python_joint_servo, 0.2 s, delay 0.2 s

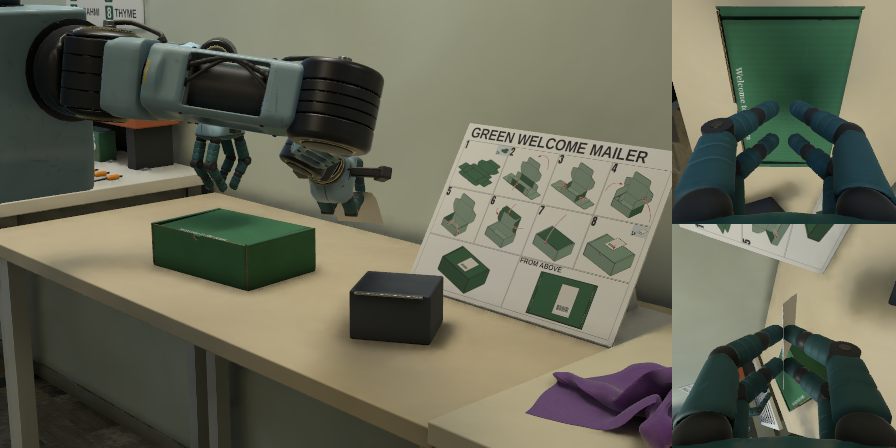R joints 81 65 -103 123 16 -28 -110, 541 -122 191, 73 49 -47, -39 -26 -88, 0, tips 19 -7 130, 19 7 130, -19 6 131, -19 -8 131. L joints 77 41 -76 82 80 -94 -134, 544 221 159, 0 0 -100, 99 11 0, 8, tips 19 12 131, 19 -12 131, -19 -12 131, -19 12 131. Torso joints 724. Base. Camera -521 -1317 524, 64 73 -23, 75 -66 -1
right.servo_j([1.421, 1.126, -1.805, 2.147, 0.272, -0.491, -1.927])
right.gripper.move(0.000)
right.move_thumb(0.019, -0.007, 0.130)
right.move_index(0.019, 0.007, 0.130)
right.move_middle(-0.019, 0.006, 0.131)
right.move_ring(-0.019, -0.008, 0.131)
left.servo_j([1.345, 0.714, -1.334, 1.438, 1.389, -1.635, -2.336])
left.gripper.move(0.008)
left.move_thumb(0.019, 0.012, 0.131)
left.move_index(0.019, -0.012, 0.131)
left.move_middle(-0.019, -0.012, 0.131)
left.move_ring(-0.019, 0.012, 0.131)
torso.move(0.724)
base.move(0.000, 0.000, 0.000)

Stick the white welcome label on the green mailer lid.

right.servo_j([1.419, 1.138, -1.804, 2.156, 0.267, -0.488, -1.926])
right.move_thumb(0.019, -0.005, 0.130)
right.move_index(0.019, 0.004, 0.129)
right.move_middle(-0.019, 0.001, 0.129)
right.move_ring(-0.019, -0.004, 0.129)
left.servo_j([1.346, 0.716, -1.334, 1.451, 1.389, -1.638, -2.325])
left.gripper.move(0.009)
left.move_thumb(0.019, 0.013, 0.131)
base.move(0.038, 0.073, 0.001)
